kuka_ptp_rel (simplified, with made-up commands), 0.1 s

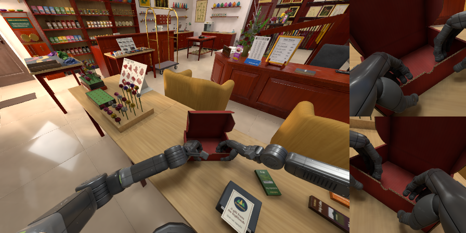R joints 58 73 -82 112 72 -19 33, 440 -225 860, 1 47 -88, 95 26 15, 29, tips 15 24 124, 21 69 125, 4 69 125, -13 69 121, -27 72 109. L joints 42 14 -65 105 14 -64 71, 437 -118 858, 4 -47 -88, -97 20 -15, 29, tips 15 -25 125, 21 -69 126, 4 -69 126, -13 -70 122, -28 -71 109. Torso joints 298. Base. Head 2 38. Camera 96 0 1399, 77 2 -64, 3 -100 0

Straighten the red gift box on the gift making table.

R: GRIP(28.9)
L: PTP_REL {A1 0.15, A2 -0.18, A3 0.04, A4 -0.12, A5 0.10, A6 -0.11, A7 -0.04}
L: GRIP(29.2)
